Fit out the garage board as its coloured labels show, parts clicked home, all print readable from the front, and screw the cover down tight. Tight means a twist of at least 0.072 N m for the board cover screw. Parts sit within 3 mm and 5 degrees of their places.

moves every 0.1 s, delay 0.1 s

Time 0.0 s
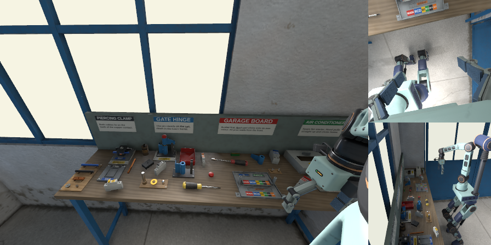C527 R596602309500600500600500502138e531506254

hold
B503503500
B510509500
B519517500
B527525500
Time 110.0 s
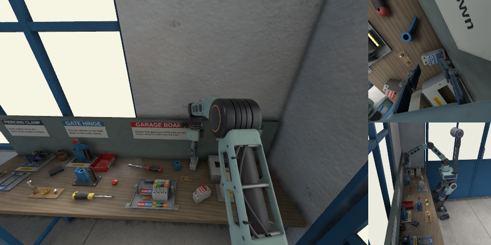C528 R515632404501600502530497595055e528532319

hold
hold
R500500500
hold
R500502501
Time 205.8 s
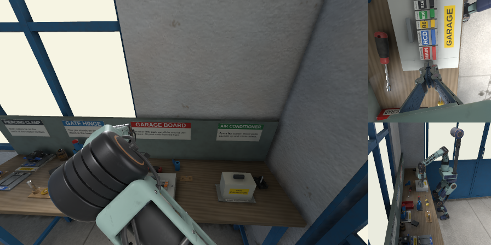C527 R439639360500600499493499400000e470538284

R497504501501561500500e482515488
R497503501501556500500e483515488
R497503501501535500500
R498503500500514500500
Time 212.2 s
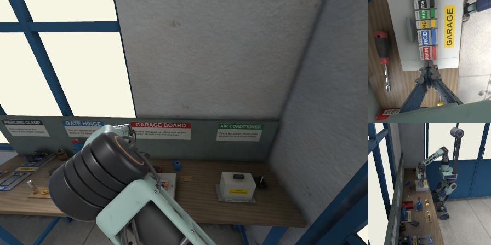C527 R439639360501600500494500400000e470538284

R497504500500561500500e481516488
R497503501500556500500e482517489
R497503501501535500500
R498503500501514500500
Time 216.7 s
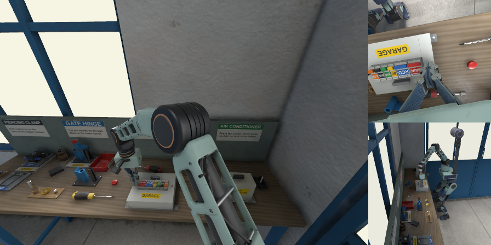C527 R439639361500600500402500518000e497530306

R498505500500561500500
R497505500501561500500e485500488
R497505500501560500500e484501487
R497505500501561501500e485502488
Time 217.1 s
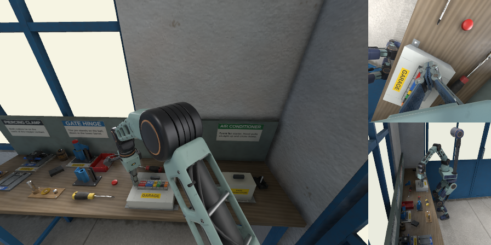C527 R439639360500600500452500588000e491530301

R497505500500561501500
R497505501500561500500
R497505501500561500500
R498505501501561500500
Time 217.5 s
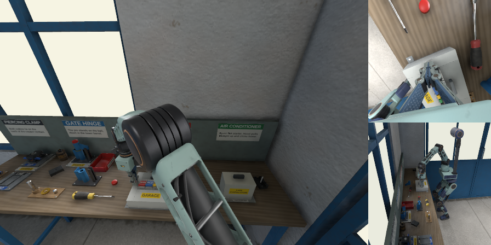C527 R439639360501600500539500592000e487530297

R498505501501562500500
R498505501500561500500e485505489
R498505501500561501500e484505489
R498504501501561500500
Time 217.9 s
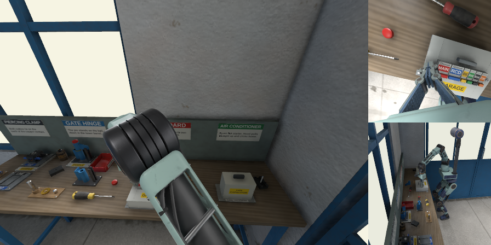C527 R439639360500600499596500527000e481532293

R498504501501560500500
R498504501501561500500
R498504501500561500500
R498504501500562500500
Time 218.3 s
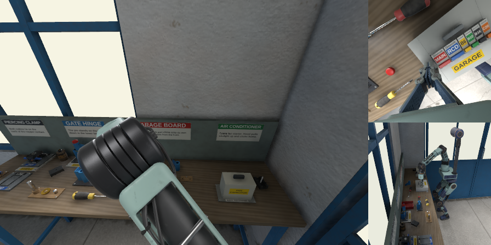C527 R439639360501600500581499442000e476534289

R497504501501562500500e484510488
R497504500501561500500e483511487
R497504500501560500500e484511488
R498504500501561500500e485511489
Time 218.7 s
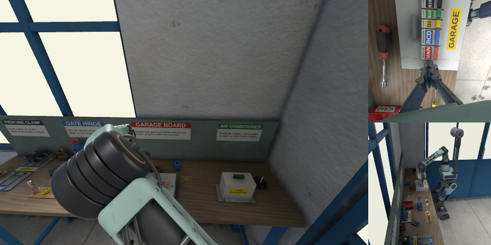C527 R439639360501600499516499401000e471537285

R498504500501561500500e483514488
R497504500500557501500e483516489
R497503500500537501500
hold
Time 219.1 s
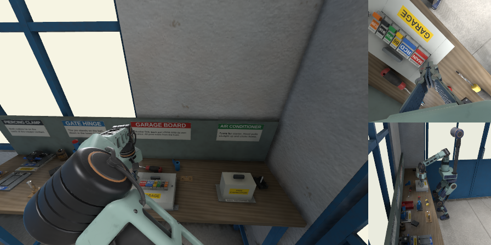C527 R439639360500600500430500429000e464543281

hold
R497503500500501500500
hold
hold
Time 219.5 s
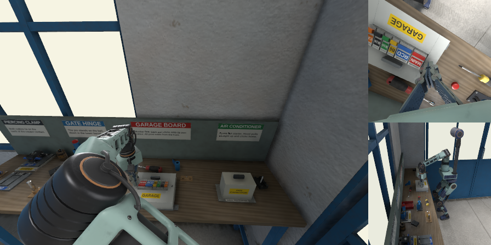C527 R439639360501600500426500433000e464543280

R498498500
R498493500500496500500
R499492500500475500500
R500496500500453501500
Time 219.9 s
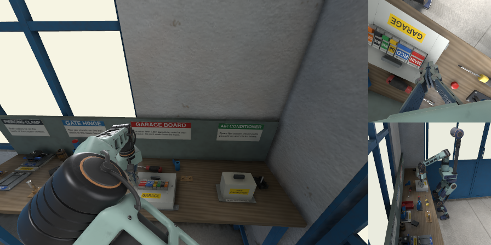C527 R439638360501600500432500427000e466541281

R500499500500444501500
R500500501501440500500e512490507
R500500500501439500500
R500500500500441500500
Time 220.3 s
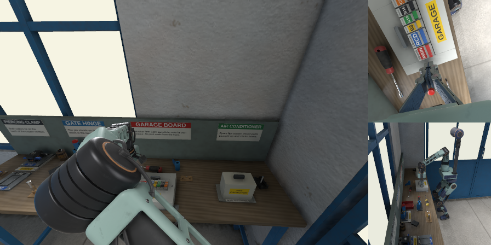C527 R439637360500600500510500400000e472536284

R500499500500441500500
R500500500500440500500e511493509
R500500500500441500500
R500501500500441500500
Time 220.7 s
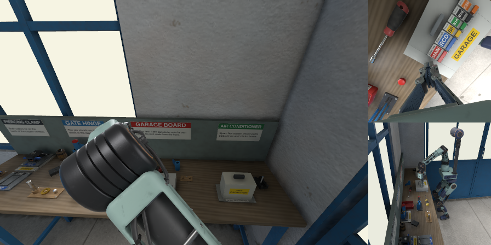C527 R439637360500600500577500436000e476534287

R500500500499440500500
R500500500499440500500
R500500500500440500500
R501500500500441500500e510496507
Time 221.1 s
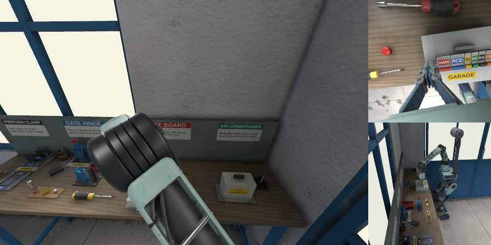C527 R439637360500600500598500520000e482531292

R500500500500441500500
R499501500500440500500
R500500500500441500500
R501500500500440500500
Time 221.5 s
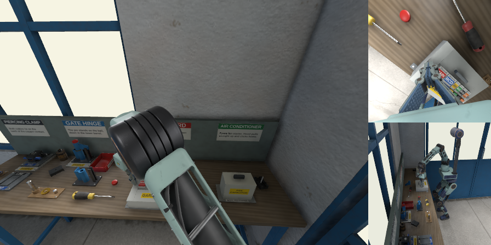C527 R439637360500600500535500594000e488529297

R500500500500441500500
R500500500499441499500e508500509
R500500500499440499500
R500501500500440500500
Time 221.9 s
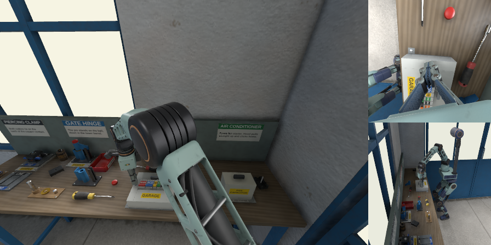C527 R439637360500600500459500591000e491529300

R501501500500439500500
R500500500499440500500
R500500500499441500500
R500501500500441500500e509501508
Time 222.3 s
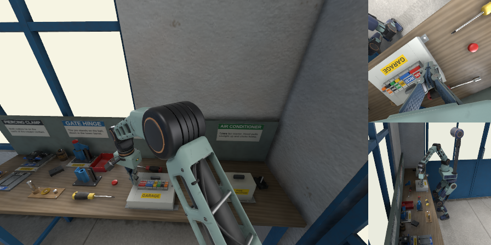C527 R439637360500600500401500514000e498530306

R500501500500440500500
R500501500499445500500
R501505501499466500500e509505511
R500509500500491500500e505505508
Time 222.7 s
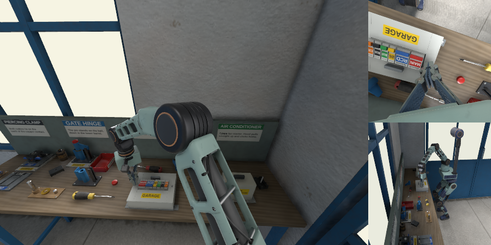C527 R439637360500600500419500442000e501530309

R500508499500523500500
R499506500500548500500
R499506499500559500500
R499506499501561500500
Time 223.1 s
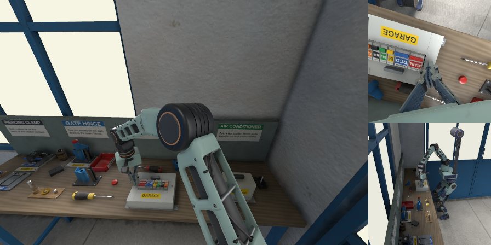C527 R439639361500600500404500474000e499531309

R498506500501560500500
R498506500500561500500
R497506500500561501500e486500488
R497505500501560501500
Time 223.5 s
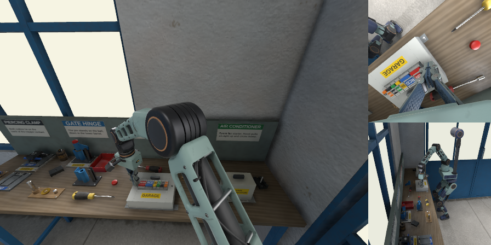C527 R439639360500600500419501558000e494530304

R497505500501562500500
R497505501500562500500
R497505500500560500500
R497505500501561500500
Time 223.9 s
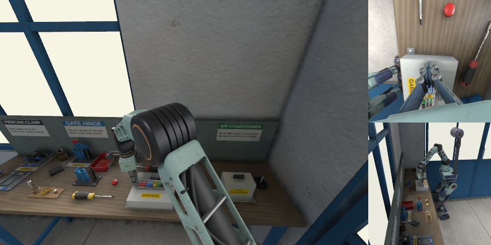C527 R439639360500600500495500600000e489530300

R498505500501561500500e485502488
R497505501500561501500e485503489
R497505501500561501500e486504490
R497505501501560500500e486505489
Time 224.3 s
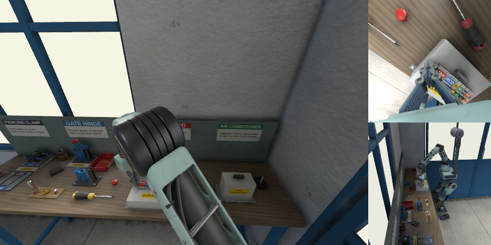C527 R439639360500600499575500566000e484531295

R498505501501561500500e486505489
R498505501500561500500e486506490
R498504501500561500500e486506490
R498504500501562500500e486507489
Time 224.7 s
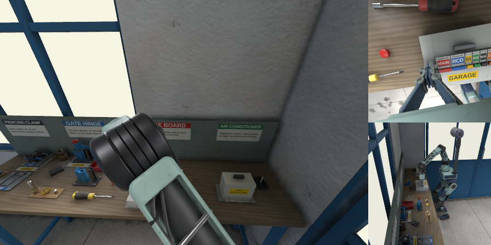C527 R439639360500600500600500494000e480533292

R498504500501562500500e486507488
R498504500501561501500e485509489
R498504501500561500500
R497504501500561500500
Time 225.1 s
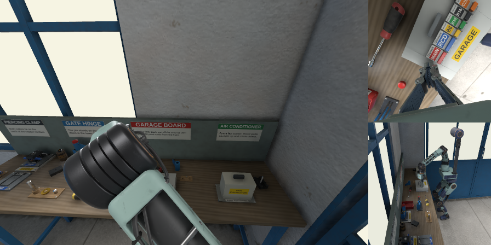C527 R439639360500600500557500418000e474535287

R497504500501561500500
R497504500501560500500
R498504500500561500500e482514489
R498504501500557500500e481517488
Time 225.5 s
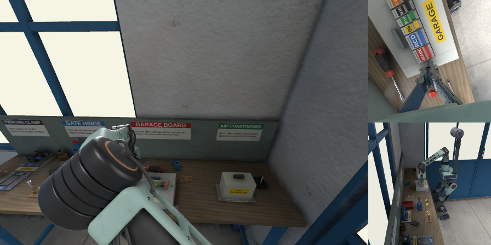C527 R439639360500600500461500408000e467540282

R498504500501535500500
R498503500501513500500
hold
hold
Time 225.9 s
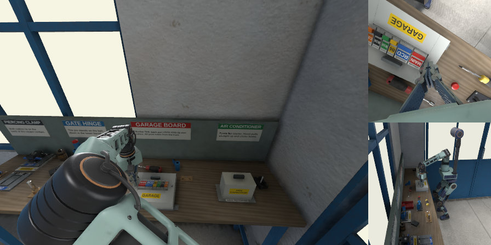C527 R439639360501600500427501432000e464543280

R498490500500498501511
R498478500500492501500
R499480500500480500500
R499492500500470500500
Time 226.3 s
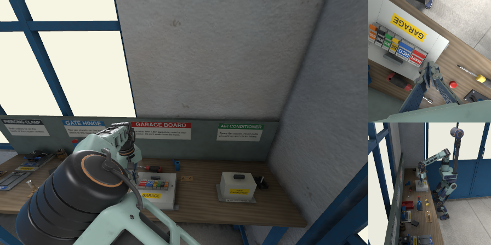C527 R439634360500600500433500426013e467540280

R498500500500464500500
R500500499500464500500
R500500499500463500500e506495504
R500500500500463500500
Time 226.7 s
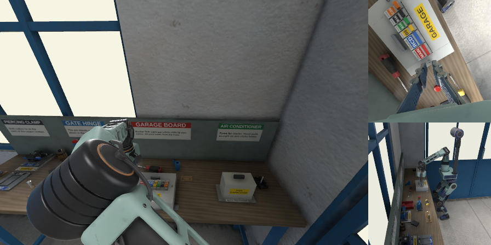C527 R438633360500600500480500402017e470537282

R499500500500463500500
R499501500500465500500
R499506499500470500500
R500510500500476500500
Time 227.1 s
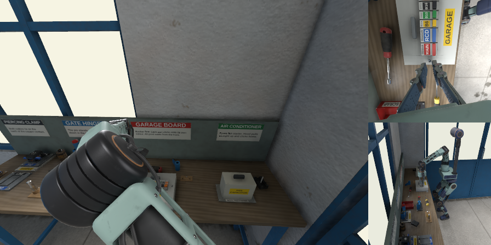C527 R438633360500600500534500406017e473535284

R500507500500486500500
R500503500
hold
hold
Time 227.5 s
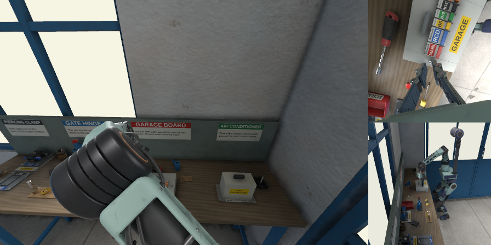C527 R438636360500600500549500413017e474535285

R502502501
R503504501499501501483
R502504500
R501502500500496500500
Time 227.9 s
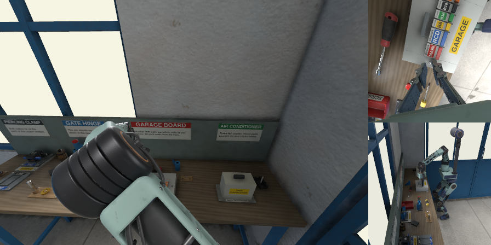C527 R439637360500600500549500413015e474535285

R500501500500475500500
R500500500500453500500e508495506
R501500501501443500500
R500500500501440500500
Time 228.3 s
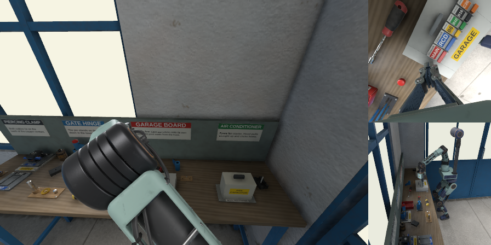C528 R439637360500600499576500435000e476534287

R500500500500440500500
R500500500500440500500
R500500500500440500500
R501500500500441500500e510498509
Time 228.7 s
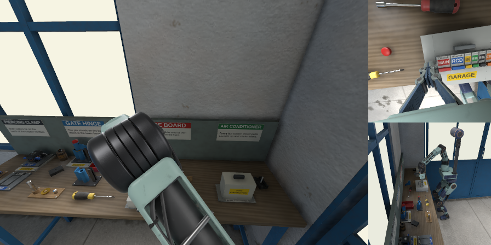C527 R439638360500600500595500531000e483530292

R500501500500441500500
R499500500500440500500
R500499500500440500500
R500500500500440500500
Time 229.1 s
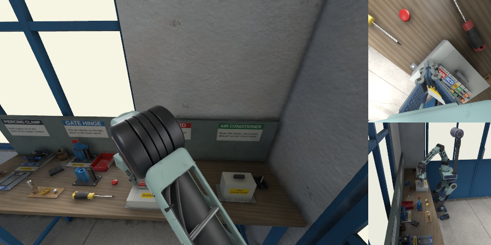C527 R439637360500600500536500593000e488529297

R500501500500440500500
R501501500500440500500e509499509
R501500500500440500500
R500500500500441500500
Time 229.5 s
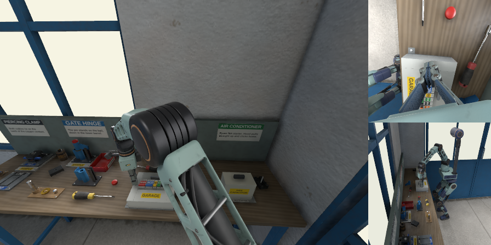C528 R439637360500600500459500591000e492529300

R500500500500441500500
R500501500500440500500
R500501500500440500500
R500500500499440500500e508502509
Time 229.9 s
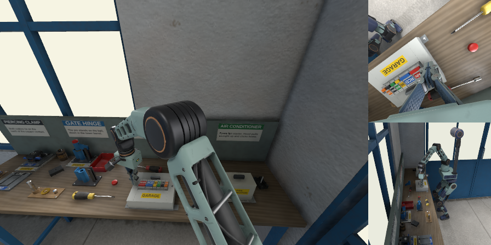C527 R439637360499600500403499525000e497529304

R500500500499441500500
R500501499500445500500
R501505500500466500500e510505512
R500510500500492500500e505506510
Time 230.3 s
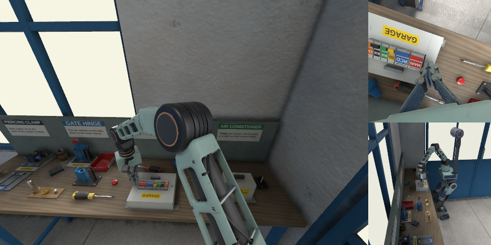C527 R439638360500600500423500436000e502531310

R500512501500523500500
R499514500500548500500
R499515500500559500500
R499515500500561500500
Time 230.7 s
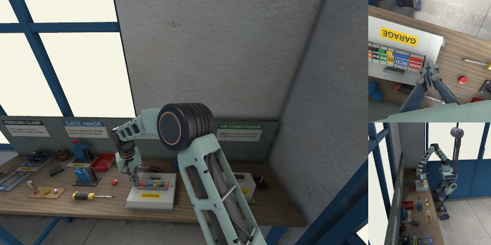C527 R439639361499600500407499463000e500531310

R499515501499561499500
R499514501499560499500
R499514501499562500500
R499514500500562500500e483502489
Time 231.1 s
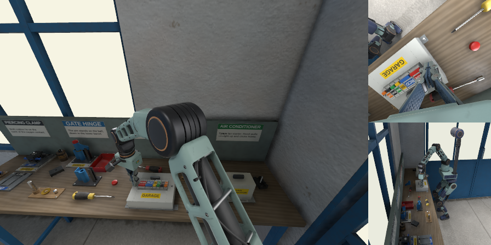C527 R439639361499600500419500559000e494530305

R499514500500561499500
R499514500500560499500
R499514501499560500500
R499514501499561500500
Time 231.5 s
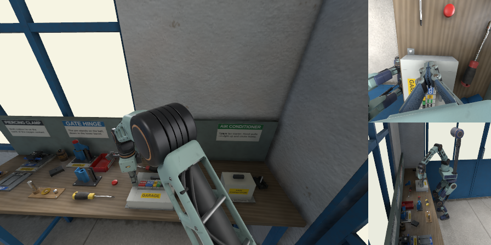C527 R439639361499600500495500600000e489530300

R499514500499561499500
R499514500500562499500e482507489
R499514500499561499500e482507489
R499514499499562500500e483508490
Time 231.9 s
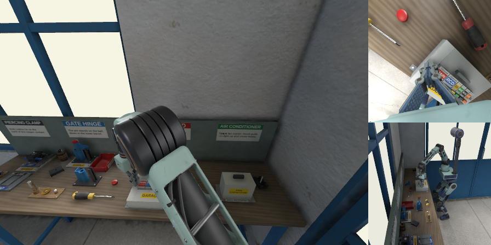C527 R439639361499600500567500574000e485531296

R499514499499562500500e483508490
R498514499499561499500
R498514498499561499500
R498514498500561499500
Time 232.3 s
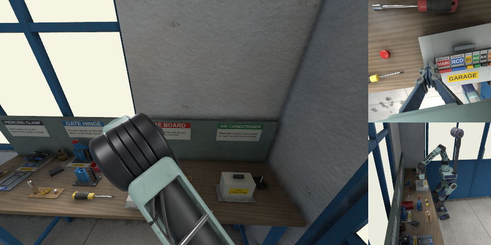C527 R439639361500600500598500482000e478533291

R497514498500561500500
R497514498499561500500
R497514499499561500500
R497513499499561499500e480515490
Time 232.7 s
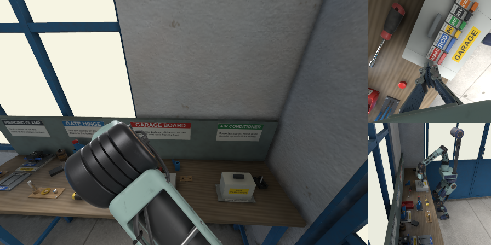C527 R439639361499600500547501412000e473536287

R497513498499561499500e480516489
R496513498499561500500e482515489
R496513499500561500500e481517488
R496513499500557499500e480519488
